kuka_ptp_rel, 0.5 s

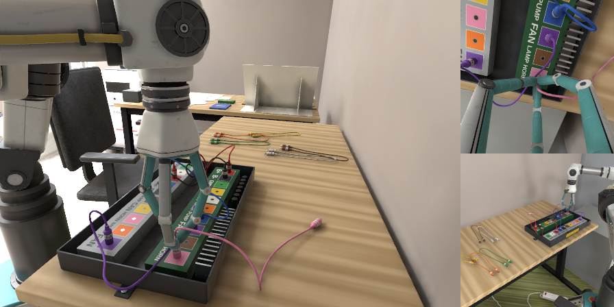R joints 95 122 -75 117 -83 92 -127, 278 -542 71, 0 -1 -100, 55 -84 1, 2, tips 0 -6 198, 5 3 198, -8 4 199. Torso joints 151. Base. Camera 187 -887 346, 44 82 -36, 89 -46 2

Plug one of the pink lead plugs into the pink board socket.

PTP_REL {A1 -0.20, A2 0.06, A3 -1.17, A4 -0.08, A5 -0.45, A6 -1.22, A7 -0.25}
GRIP(0.0)
SET_middle({middle_x -0.1, middle_y -0.9, middle_z 0.1})
